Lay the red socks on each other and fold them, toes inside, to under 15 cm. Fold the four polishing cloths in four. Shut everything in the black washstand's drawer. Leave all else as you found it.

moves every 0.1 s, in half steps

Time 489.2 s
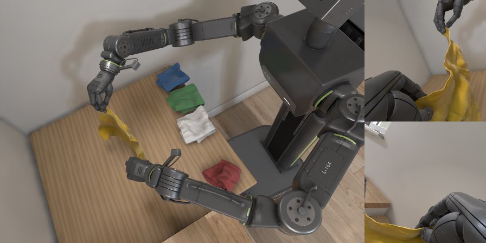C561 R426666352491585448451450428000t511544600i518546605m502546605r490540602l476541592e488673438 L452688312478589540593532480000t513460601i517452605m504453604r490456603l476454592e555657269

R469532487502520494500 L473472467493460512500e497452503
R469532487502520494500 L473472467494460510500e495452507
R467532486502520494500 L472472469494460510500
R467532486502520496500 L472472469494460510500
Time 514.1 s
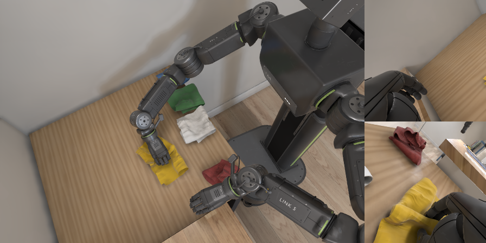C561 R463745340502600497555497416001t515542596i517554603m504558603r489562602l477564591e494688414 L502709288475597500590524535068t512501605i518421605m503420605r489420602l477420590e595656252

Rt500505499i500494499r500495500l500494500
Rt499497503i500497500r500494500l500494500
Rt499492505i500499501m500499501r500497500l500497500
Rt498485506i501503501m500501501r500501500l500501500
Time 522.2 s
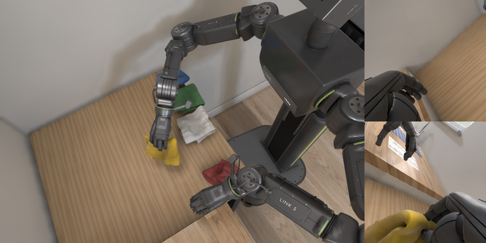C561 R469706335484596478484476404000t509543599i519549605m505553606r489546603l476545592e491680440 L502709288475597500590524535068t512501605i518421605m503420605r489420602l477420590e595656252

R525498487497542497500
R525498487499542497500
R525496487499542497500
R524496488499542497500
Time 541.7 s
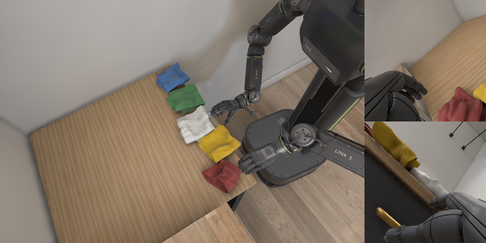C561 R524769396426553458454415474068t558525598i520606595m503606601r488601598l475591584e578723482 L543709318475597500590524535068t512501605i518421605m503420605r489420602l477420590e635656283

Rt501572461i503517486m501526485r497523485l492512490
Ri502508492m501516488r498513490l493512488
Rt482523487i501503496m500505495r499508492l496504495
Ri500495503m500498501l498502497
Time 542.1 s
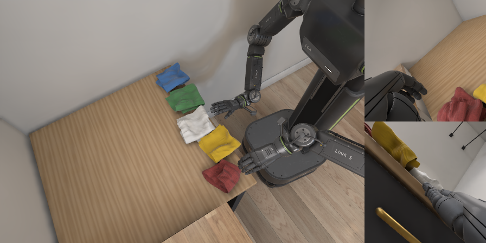C561 R524769396426553458454415474026t552583564i522618585m504626589r486618586l467602573e578723482 L543709318475597500590524535068t512501605i518421605m503420605r489420602l477420590e635656283

Rt497501501i499477511m500483509r500494504l500499501
Rt501498502i498459508m500463509r502473512l502486508
Rt501497503i498460501m500452501r503455508l505468509
Ri498472493m500463493r503458499l506461502
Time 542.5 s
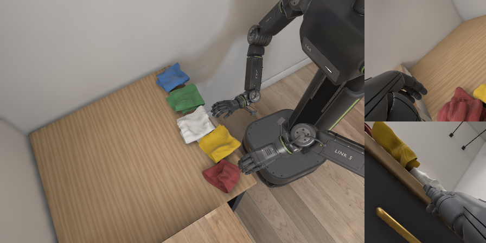C561 R524769396426553458454415474000t550583566i520576592m504582599r488585596l470579583e578723482 L543709318475597500590524535068t512501605i518421605m503420605r489420602l477420590e635656283

Rt504497501r501473495
Ri500495497l502487496
Rr500495498l500495498
R498500499l500497498
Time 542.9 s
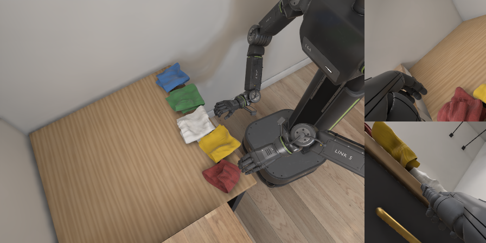C561 R524769396426553458454415474000t553581567i520568588m504571593r489566590l473559578e578723482 L543709318475597500590524535068t512501605i518421605m503420605r489420602l477420590e635656283

R487506495500496500500
R473512487500492500500
R462516482500490500500
R456518480500488500500
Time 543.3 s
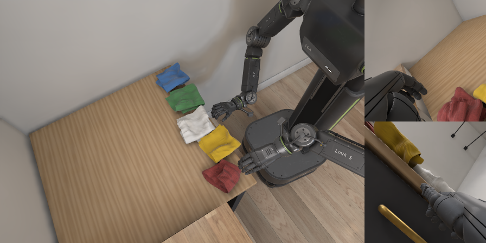C561 R521770394427553456454415473000t554581567i520568588m504571593r489566589l473558577e576723479 L543709318475597500590524535068t512501605i518421605m503420605r489420602l477420590e635656283

R456518480500488500500
R458520481500488500500
R465518486
R474518489
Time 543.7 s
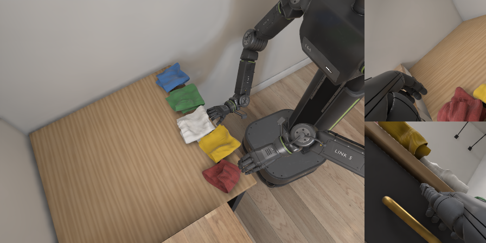C561 R514774390430553451456415470000t554581567i520568588m504571593r489566589l473558577e571722474 L543709318475597500590524535068t512501605i518421605m503420605r489420602l477420590e635656283

R484518491
R487518495
R493520497
R496522498
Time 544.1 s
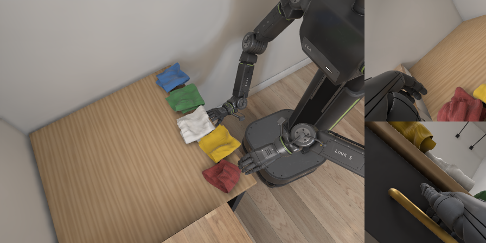C561 R512777389431553451457415470000t554581567i520568588m504571593r489566589l473558577e570723470 L543709318475597500590524535068t512501605i518421605m503420605r489420602l477420590e635656283

R500524500
R500524500
R501526503
R501526503
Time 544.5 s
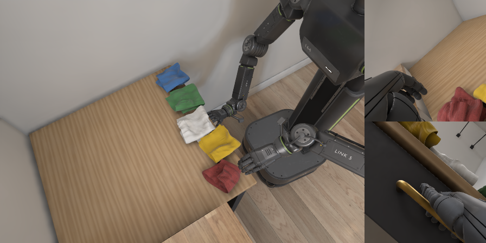C561 R511781389431553451457415470000t554581567i520568588m504571593r489566589l473559577e570724466 L543709318475597500590524535068t512501605i518421605m503420605r489420602l477420590e635656283

R503518503
R501510503500500500500l500499499
Rt501499501
Rt501498502
Rl500498500
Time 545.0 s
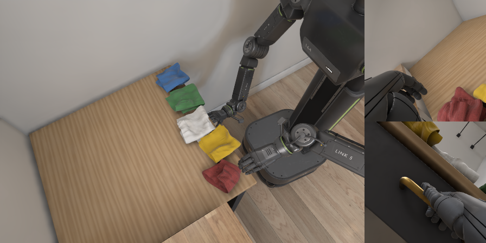C561 R512783389431553451457415470000t553582565i520568588m504571593r489566589l473558576e571724463 L543709318475597500590524535068t512501605i518421605m503420605r489420602l477420590e635656283

Rt501497503
R503502503
R507502505t502496504
R510502506
R513502510
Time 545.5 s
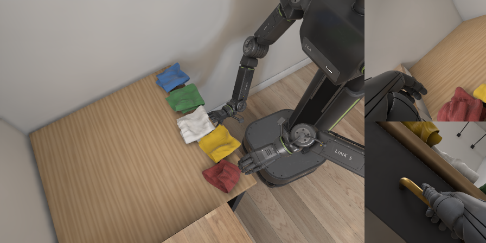C561 R512783389431553451456415469000t552581566i520568588m504571593r489566589l473558577e571724464 L543709318475597500590524535068t512501605i518421605m503420605r489420602l477420590e635656283

R517502511t503496503l501498500
R521500513t504496503
R524500514l501496499
R533500520
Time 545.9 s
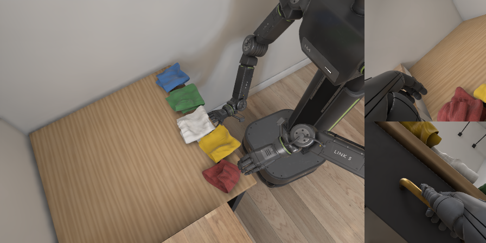C561 R513783390433554450456416468000t554580567i520568588m504571593r489566589l473560578e571724466 L543709318475597500591524535068t512501605i518421605m503420605r489420602l477420590e635656283

R542500524
R545500527l501494498
R549500529
R554500531l501494497
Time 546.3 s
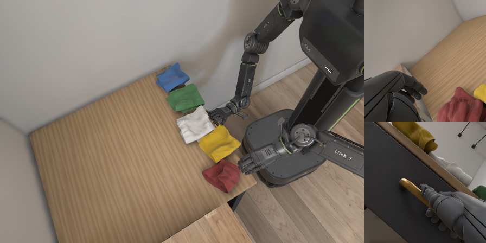C561 R517783392433555450456416468000t554580568i520568588m504571593r489566589l473560578e572724471 L543709318475597500590524535068t512501605i518421605m503420605r489420602l477420590e636656283

R562500534t503497501
R566502538l501494497
R570500540l501494496
R572500541
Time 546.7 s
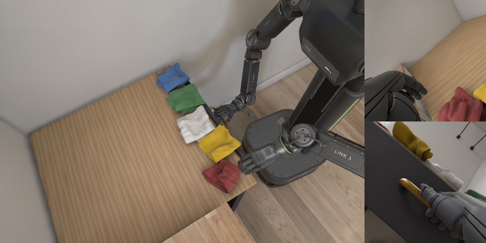C561 R526783398433555450456416468000t555579567i520568588m504571593r489566589l474558577e576724477 L543709318475597500591524535068t512501605i518421605m503420605r489420602l477420590e636656283

R572502541t502498501l500494496
R572500541
R572502541
R572500541t502498501
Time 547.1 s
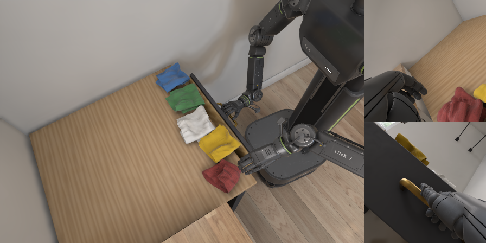C561 R535783403433555450456416468000t554580567i520568588m504571593r489566589l473558576e580723482 L543709318475597500590524535068t512501605i518421605m503420605r489420602l477420590e636656283

R570500540
R570500540t502499502
R570500540l501494498e549504522
R572500541e557504524
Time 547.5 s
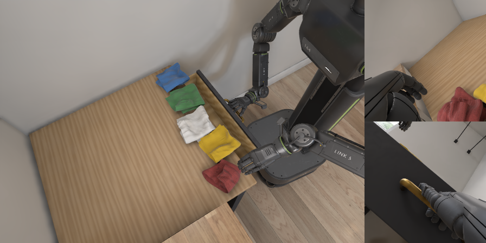C561 R544783408433555450456416468000t556580567i520568588m504571593r489566589l473558576e584723487 L543709318475597500591524535068t512501605i518421605m503420605r489420602l477420590e636656283

R570500540e563504521
R564500535t500499501e551504517
R552502530t499500501e541504510
R546502525e536504506
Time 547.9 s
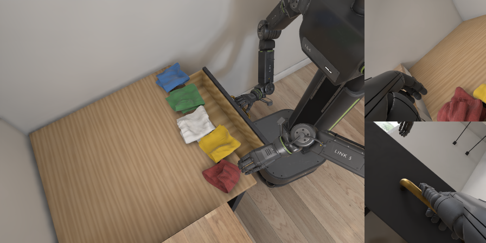C561 R551783411433555450456416468000t555580567i520568588m504571593r489566589l473558576e591723491 L543709318475597500591524535068t512501605i518421605m503420605r489420602l477420590e636656283

R540502523t500499501e533502505
R534500518t498500501e528502501
Rt497500501l502495498e520504498
Rt500498501
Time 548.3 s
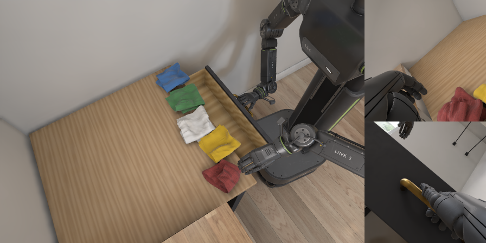C561 R555783414433555450456416468000t553581567i520568588m504571593r489566589l473558576e593722492 L543709318475597500590524535068t512501605i518421605m503420605r489420602l477420590e636656283

hold
hold
R523500512t500499501
R532500517e528504501
R541500521t501499501e537502504
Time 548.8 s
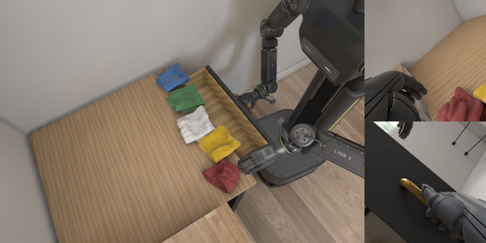C561 R556783414433555450456416468000t553580567i520568588m504571593r489566589l473558576e594722493 L543709318475597500591524535068t512501605i518421605m503420605r489420602l477420590e636656283

R543500522e540502503
R535500519
hold
hold
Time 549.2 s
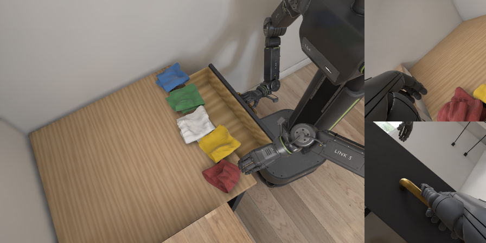C561 R560783416433555450456416468000t554580567i520568588m504571593r489566589l474558576e598722494 L543709318475597500590524535068t512501605i518421605m503420605r489420602l477420590e636656283

hold
Rt500500501l501495499
hold
R517500507
R523500512t501499501l501494498
R533500516e529502499
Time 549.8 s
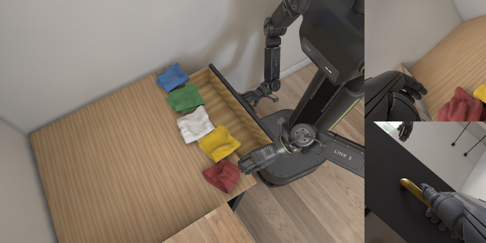C561 R560783417433555450456416468000t554580567i520568588m504571593r489566589l473559577e598721495 L543709318475597500591524535068t512501605i518421605m503420605r489420602l477420590e636656283

R539500520e536500502
R541500521l501494497e539500501
R535500519
hold
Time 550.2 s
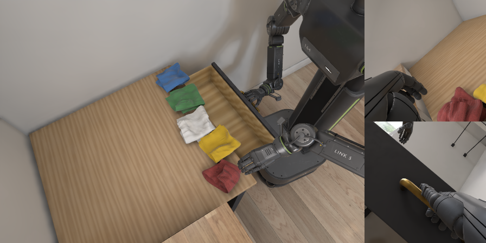C561 R564783419433555450456416468000t554580567i520568588m504571593r489566589l473558577e602721496 L543709318475597500590524535068t512501605i518421605m503420605r489420602l477420590e636656283

Rl501494497
hold
hold
R521500511
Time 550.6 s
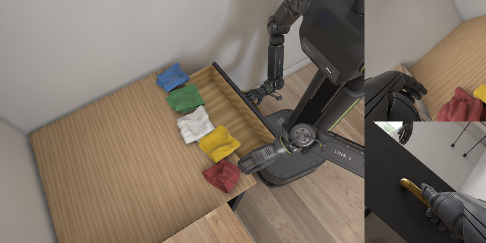C561 R565783419433555450456416468000t554580567i520568588m504571593r489566589l473558576e603721496 L543709318475597500591524535068t512501605i518421605m503420605r489420602l477420590e635656283

R532500517e529502499
R539500520e537500500
R543500522e539500499
R535500519e531500498
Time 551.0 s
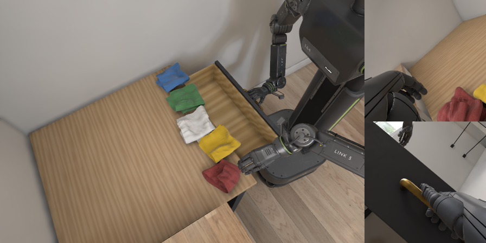C561 R568783421433555450456416468000t554580567i520568588m504571593r489566589l473558576e606720497 L543709318475597500591524535068t512501605i518421605m503420605r489420602l477420590e636656283

hold
hold
Rt502499501l502494498
hold
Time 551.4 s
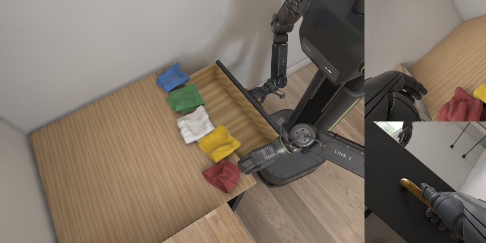C561 R569783422433555450456416468000t555580567i520568588m504571593r489566589l473558576e607720498 L543709318475597500591524535068t512501605i518421605m503420605r489420602l477420590e635656283

hold
R523500512
R533500516t501499500e528500496
R539500520e536498497
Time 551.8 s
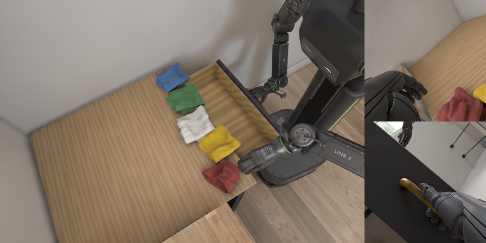C561 R571783423433555450456416468000t555580567i520568588m504571593r489566589l474558576e608720498 L543709318475597500591524535068t512501605i518421605m503420605r489420602l477420590e635656283

R541500521t502498500e538498496
R536500517t501498501
Rt500499501
Rt499499501
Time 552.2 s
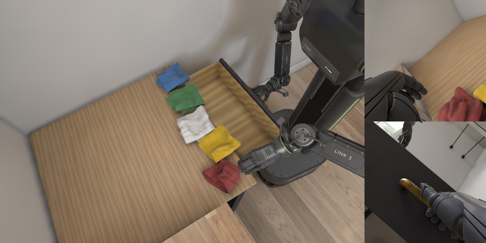C561 R574783425433555450456416468000t555580567i520568588m504571593r489566589l474558576e611719499 L543709318475597500590524535068t512501605i518421605m503420605r489420602l477420590e635656283

R515500506
hold
Rt500500501
R515500506t502499501l501494497
R523500512t501499501
R533500516t499500501
R539500520
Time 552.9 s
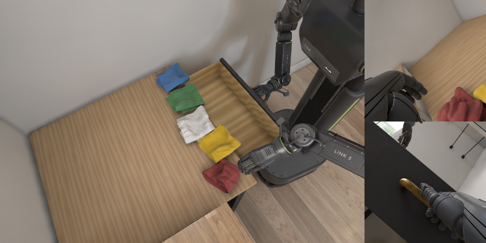C561 R575783425433555450456416468000t555580567i520568588m504571593r489566589l473558576e612718499 L543709318475597500591524535068t512501605i518421605m503420605r489420602l477420590e635656283

R541500521e532498496
R534500518l501494498
R527500513
hold
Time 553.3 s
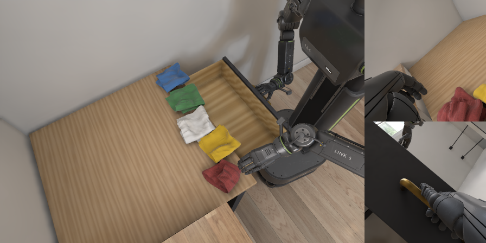C561 R579783427433555450456416468000t554580567i520568588m504571593r489566589l473558576e614718500 L543709318475597500591524535068t512501605i518421605m503420605r489420602l477420590e635656283

hold
hold
R513500505
R511500505 B499500500
R507500503 B497500500
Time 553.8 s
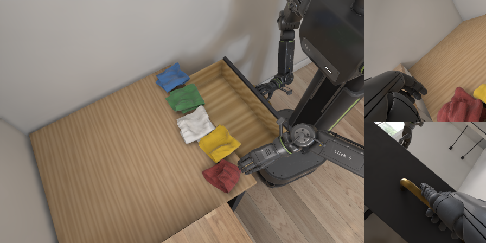C561 R579783427433555450456416468000t554580567i520568588m504571593r489566589l473558576e615718500 L543709318475597500591524535068t512501605i518421605m503420605r489420602l477420590e636656283

R504500502 B495499500
R501500498 B493499500
R495500496 B491499500
R490500494 B490499500
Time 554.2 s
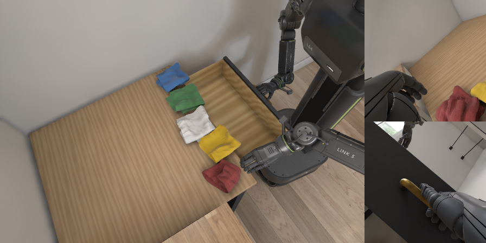C561 R580783428433555450456416468000t554580567i520568588m504571593r489566589l473558576e617718501 L545709320475597500591524535068t512501605i518421605m503420605r489420602l477420590e638656284

R487500490l501495498 B489499500
R483500489 B487498500
R479500487 B486498500
R477500486 B485498500
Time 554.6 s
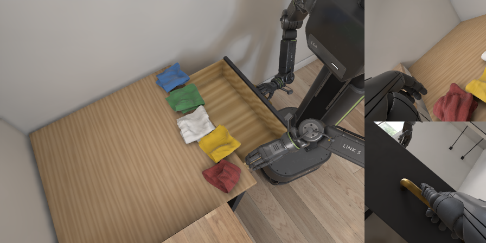C561 R580783428433555450456416468000t554580567i520568588m504571593r489566589l473558576e619719502 L549709322475597500591524535068t512501605i518421605m503420605r489420602l477420590e643656287

R476500486 B485498500
R474500485l502494498 B484498500
R474500485 B484498500
R474500485 B484498500
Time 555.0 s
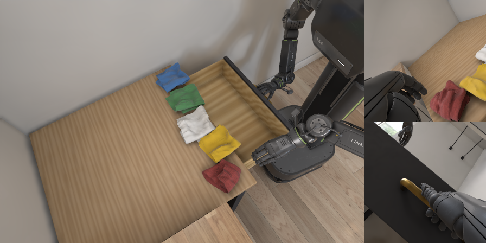C561 R580783428433555450456416468000t554580567i520568588m504571593r489566589l473558576e623720504 L556709326475597500590524535068t512501605i518421605m503420605r489420602l477420590e649656290

R476500486 B485499500
R476500486l501494497 B486499500
R477500486t500499501 B487498500
R479500487 B487498501
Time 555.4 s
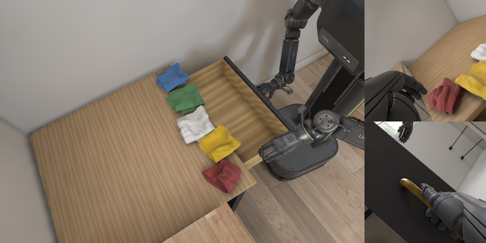C561 R580783428433555450456416468000t554580567i520568588m504571593r489566589l473558576e626722505 L562709329475597500590524535068t512501605i518421605m503420605r489420602l477420590e654656293

R481500488 B488499501
R485500489 B490499500
R490500492t501499502 B493499500
R493500495l502494498 B494499500
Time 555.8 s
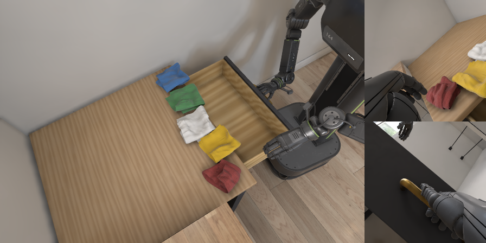C561 R580783428433554450456416468000t554580567i520568588m504571593r489566589l473557576e627723506 L566709331475597499590524535068t512501605i518421605m503420605r489420602l477420590e658656295

R497500497 B496500500
R501500498t501499501
Rt498500501l501496499
Rt496501501
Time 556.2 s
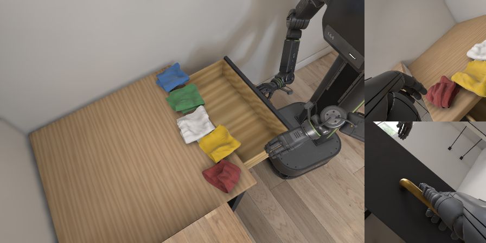C561 R580782428432554450456416469000t555580567i520568588m504571593r489566589l474556575e628723506 L567709331475597499590524535068t512501605i518421605m503420605r489420602l477420590e659656296

hold
Rt501499501l500498500
Rt501499501
hold
Rl500498500
Rl501499500
Rt500499500
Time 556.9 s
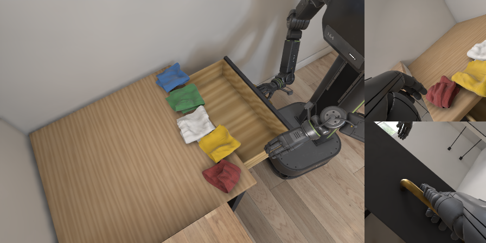C561 R580782427432554450456416469000t553581567i520568588m504571593r489566589l474557577e628723505 L567709331475597499590524535068t512501605i518421605m503420605r489420602l477420590e659656296

hold
Rt502498500l500499499
Rt504497501
Rt504497501
R504500502500500500500
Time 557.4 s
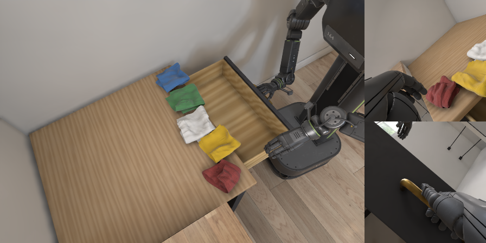C561 R580783427432554450456416469000t553581566i520568588m504571593r489566589l474557576e628723505 L567709331475597499590524535068t512501605i518421605m503420605r489420602l477420590e659656296

R510500506
R520500510l500499500
R528500516
R535500519
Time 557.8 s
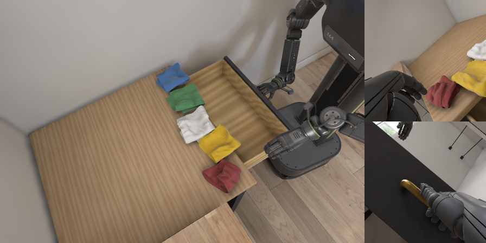C561 R581783428433555450456416468000t555580567i520568588m504571593r489566589l473560578e628723506 L567709331475597500590524535068t512501605i518421605m503420605r489420602l477420590e659656296

R534498518t502498501
Rl501495498
R520498510
Rl501494497
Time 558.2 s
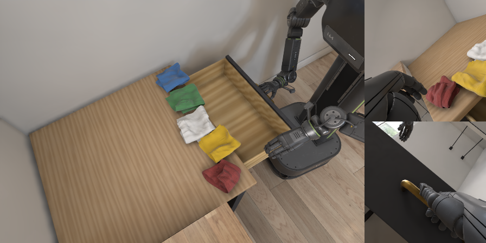C561 R584783429434555450455417467000t556579567i520568588m504571593r489566589l473560578e629722507 L567709331475597499590524535068t512501605i518421605m503420605r489420602l477420590e660656296

hold
Rt499501501l501494497
R514498508
R523498512t501500501l501494497
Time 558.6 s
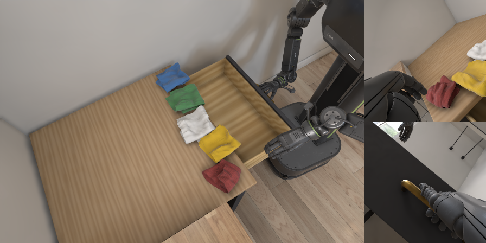C561 R584783429434555449456417467000t555580567i520568588m504571593r489566589l473559577e629722508 L567709331475597500590524535068t512501605i518421605m503420605r489420602l477420590e660656296

R532498517t499500501
R538498522t501499501l502494497
R540500523t500499501l502494497
R534500518
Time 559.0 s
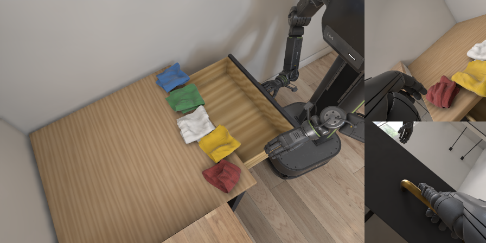C561 R587783431434555449456417467000t556579567i520568588m504571593r489566589l473558576e630721509 L567709331475597500590524535068t512501605i518421605m503420605r489420602l477420590e660656296

Rl501494497
R518500510
Rt499500500l501494497
Rt498500500
hold
R516498509t498500501
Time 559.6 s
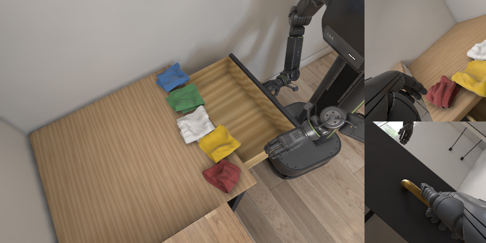C561 R588783432434555449456417467000t554580567i520568588m504571593r489566589l473558576e631721509 L567709331475597500590524535068t512501605i518421605m503420605r489420602l477420590e660656296

R523498512t498500501
R532498517l501494498
R539500521t498501501
R540500523
